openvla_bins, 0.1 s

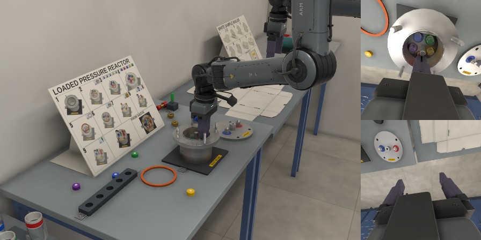R 355 -252 1491, -1 90 43, 47 -38 80, 94. L 76 48 1289, -1 90 43, 48 -37 79, 3. Base. Camera 1510, 1 -90 -43

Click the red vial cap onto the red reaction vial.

128 128 128 128 128 128 255 122 118 123 128 128 128 104 128 128 128
